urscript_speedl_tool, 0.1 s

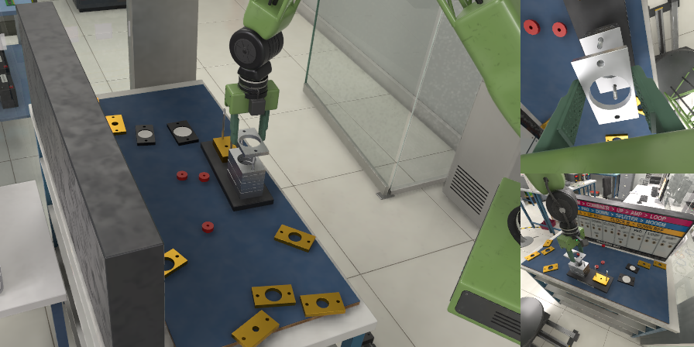R 46 807 1157, 0 100 -1, 94 0 34, 57. Base. Camera 973, 6 62 79, 100 -9 0

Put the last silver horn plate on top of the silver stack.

speedl(in_tool([0.012, 0.008, 0.018, 0.00, 0.00, 0.00]), a=5)
rq_move(139)
set_base([0.000, 0.000, 0.00])
